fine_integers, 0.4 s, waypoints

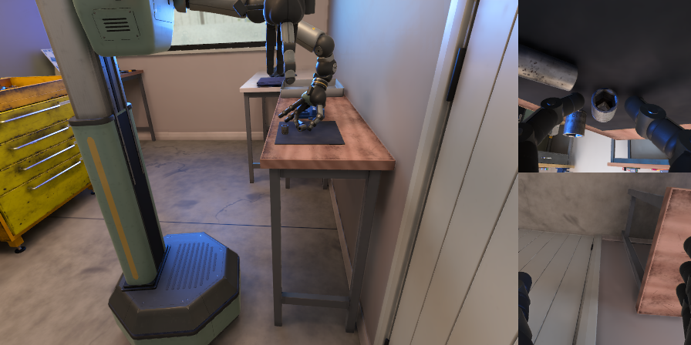R 435 -314 1063, 0 0 -100, 0 100 0, 126, tips 0 -75 145, 23 74 147, 0 74 147, -23 74 147. L 563 81 822, -42 -39 -82, 69 -72 -1, 35, tips 0 27 145, 23 -102 129, 0 -25 146, -23 -103 129. Base. Camera 354 -914 1128, 3 90 -44, 100 -5 -5
43547,-31377,106257,-7,-31393,-12,12610,0,-7530,14509,2303,7363,14674,0,7363,14674,-2303,7363,14674,56281,8125,82244,26039,10517,-8252,3455,0,2692,14484,2303,-10217,12946,0,-2533,14648,-2303,-10299,12887,0,0,0

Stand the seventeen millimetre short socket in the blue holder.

43559,-31400,106246,-8,-31398,-12,12610,0,-7528,14510,2303,7360,14675,0,7360,14675,-2303,7360,14675,56261,8235,82001,26121,10309,-8302,445,0,1039,14105,2303,-9817,13246,0,-301,14060,-2303,-9999,13187,-8,4,0
